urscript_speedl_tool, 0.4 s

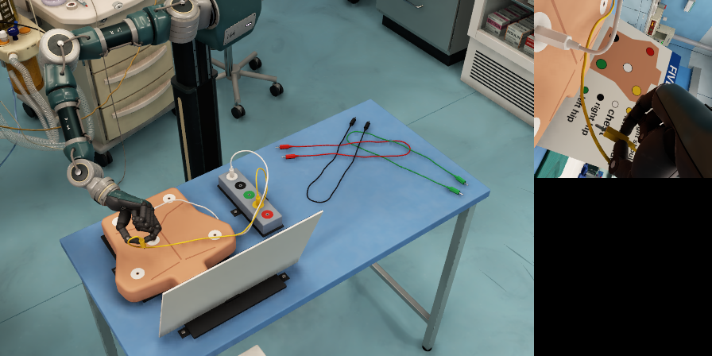R -301 1179 1009, 23 41 -88, 97 -1 25, 1, tips 18 35 107, 18 57 108, 7 45 62, -10 43 56, -22 42 51. Base. Camera 1340, -1 69 72, 100 1 0

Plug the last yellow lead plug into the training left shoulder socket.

speedl(in_tool([0.056, -0.057, 0.039, -0.19, -0.13, -0.08]), a=5)
rq_move(255)
set_thumb([0.000, 0.000, 0.000])
set_index([0.000, -0.001, -0.003])
set_middle([0.000, 0.000, 0.000])
set_ring([0.000, 0.000, 0.000])
set_little([0.000, 0.000, 0.000])
set_base([0.000, 0.000, 0.000])
